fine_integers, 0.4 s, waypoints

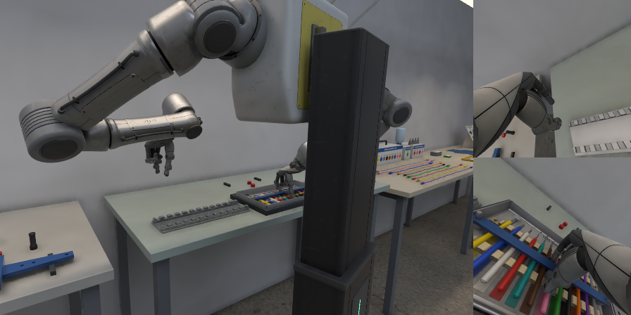R 283 -418 875, 4 -2 -100, 96 -26 5, 12, tips 17 31 121, 19 71 124, 7 49 68, -11 46 60. L 452 95 1037, 0 0 -100, -100 -2 0, 20, tips 15 -26 134, 17 -76 136, 7 -47 80, -11 -43 71. Base. Camera -341 658 1261, 63 -75 -18, -77 -64 2
28278,-41846,87537,24618,18872,404,1240,1657,3124,12142,1885,7080,12363,662,4889,6781,-1089,4620,6037,45191,9489,103684,22362,-22019,8,1960,1453,-2589,13390,1650,-7623,13566,719,-4714,7958,-1096,-4332,7100,0,0,0

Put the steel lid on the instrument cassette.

28257,-41830,88738,24621,18872,402,1183,1655,3116,12243,1785,7074,12362,662,4744,7843,-1084,4414,6998,45216,9461,103689,22364,-22021,16,1944,1446,-2548,13391,1678,-7602,13497,715,-4729,7969,-1098,-4338,7041,-6,4,0
